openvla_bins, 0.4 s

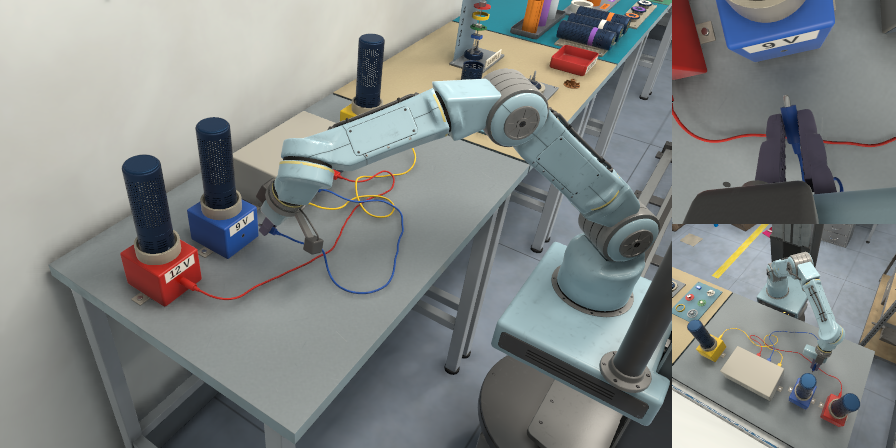R -122 6 1077, -41 51 76, 58 -50 64, 11. Camera 773, 3 -78 -63

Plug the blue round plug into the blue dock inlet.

125 128 135 128 129 128 0
